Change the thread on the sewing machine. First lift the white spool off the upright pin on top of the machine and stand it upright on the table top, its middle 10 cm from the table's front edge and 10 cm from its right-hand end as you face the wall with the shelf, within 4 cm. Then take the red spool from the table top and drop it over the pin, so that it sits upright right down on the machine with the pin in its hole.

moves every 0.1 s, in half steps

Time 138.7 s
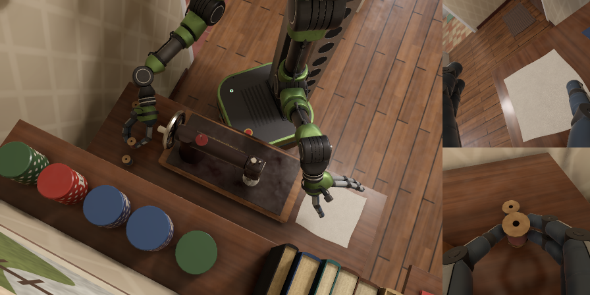C572 R420803348453553429416500555023t500480645i512520646m488521647e488759461 L593775290572561466431552449126t500575645i512426647m488426647e560775393

R509464495500496500500
R515434489500492500500
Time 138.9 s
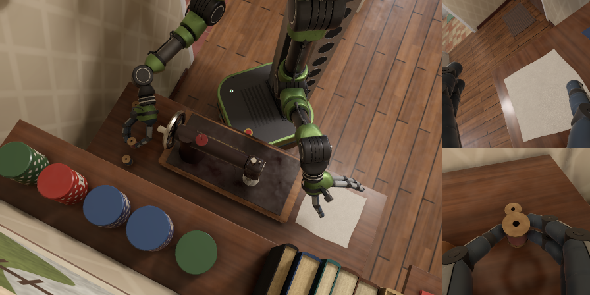C572 R421800347454553429416500554023t500480645i512520646m488521647e488759461 L593775290572561466432552449126t500575645i512426647m488426647e560775393

R520408485500490500500
R527386480500486500500
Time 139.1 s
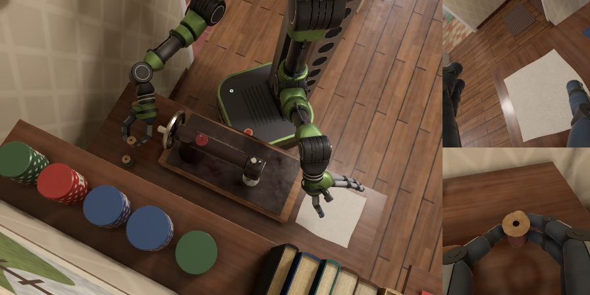C572 R422793346457553427414500551023t500480645i512520646m488521647e488759461 L593775290572561466432552449126t500575645i512426647m488426647e560775393

R529372480500484500500
R531366479500482500500
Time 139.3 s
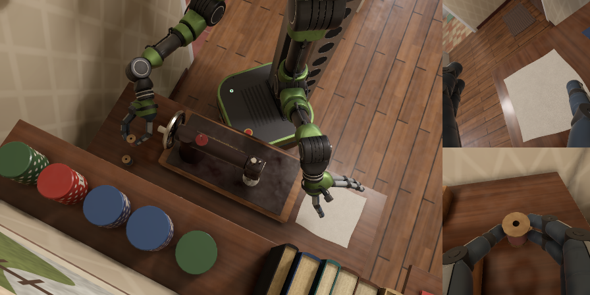C572 R425783344460553425412500547023t500480645i512520646m488521647e488758460 L593775290572561466432552449126t500575645i512426647m488426647e560775393

R531364479500482500500
R532364476500482500500
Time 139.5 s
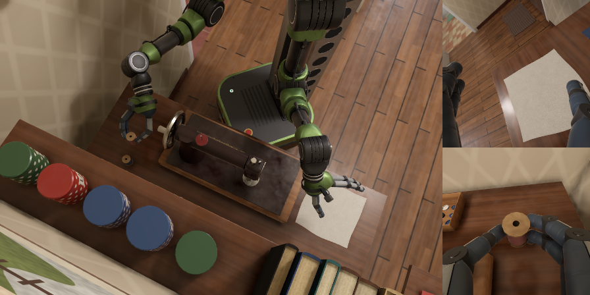C572 R427772342463553424410500543023t500480645i512520646m488521647e487757458 L593775290572561466432552449126t500575645i512426647m488426647e560775393

R532364476501482502500
R537366477503482501500
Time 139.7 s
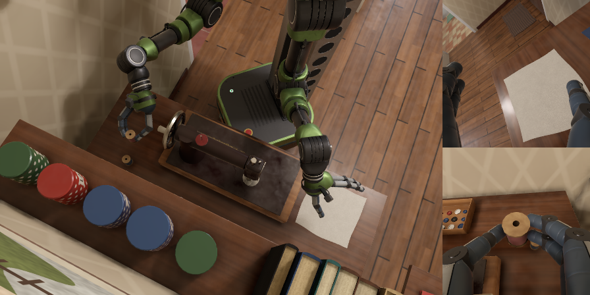C572 R430762340467553422408499539023t500480645i512520646m488521647e486755456 L593775290572561466432552449126t500575645i512426647m488426647e560775393

R545370476503482501500
R563380479502480499500
